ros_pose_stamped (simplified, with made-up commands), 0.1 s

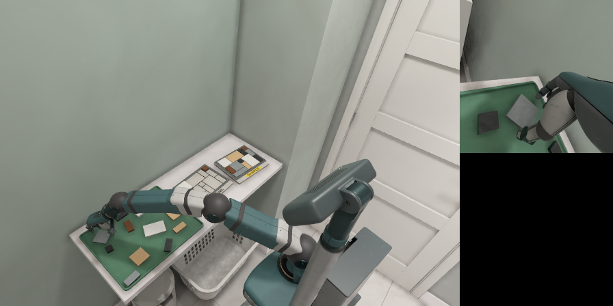R 656 494 39, 2 -3 -100, 75 66 0, 45, tips 15 6 124, 15 88 126, 7 43 74. Base. Camera -173 604 1109, 55 -52 -65, -64 -76 7
pose: {position: {x: 0.6556, y: 0.4940, z: 0.0390}, orientation: {x: 0.411, y: 0.912, z: -0.008, w: 0.017}}
gripper: {position: 0.0450}
thumb: {thumb_x: 0.0150, thumb_y: 0.0058, thumb_z: 0.1243}
index: {index_x: 0.0147, index_y: 0.0881, index_z: 0.1258}
middle: {middle_x: 0.0066, middle_y: 0.0434, middle_z: 0.0738}
base: {forward: 0.0000, left: 0.0000, turn_left: 0.000}

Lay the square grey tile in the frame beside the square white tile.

pose: {position: {x: 0.6551, y: 0.4974, z: 0.0353}, orientation: {x: 0.409, y: 0.912, z: -0.008, w: 0.018}}
gripper: {position: 0.0457}
thumb: {thumb_x: 0.0150, thumb_y: 0.0051, thumb_z: 0.1243}
index: {index_x: 0.0148, index_y: 0.0883, index_z: 0.1258}
middle: {middle_x: 0.0066, middle_y: 0.0435, middle_z: 0.0734}
base: {forward: -0.0001, left: 0.0000, turn_left: 0.000}
